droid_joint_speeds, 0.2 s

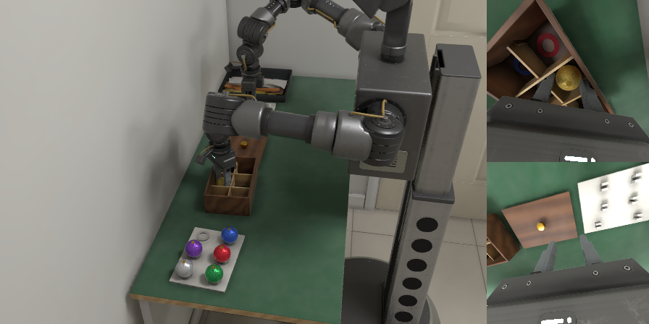R joints 111 36 -119 111 -69 10 -18, 496 -270 153, 0 0 -100, 2 -100 0, 45. L joints 96 3 -118 86 -63 8 40, 527 52 53, 0 0 -100, 72 -69 0, 49. Torso joints 709. Base. Camera 140 1292 1120, 19 -77 -61, -98 -22 -4

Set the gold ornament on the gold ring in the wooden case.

[0.00, 0.00, 0.00, 0.00, 0.00, 0.00, 0.00, 0.59, 0.04, 0.00, 0.02, 0.01, -0.03, 0.05, 0.00, 0.58, 0.000, 0.000, 0.000, 0.00]
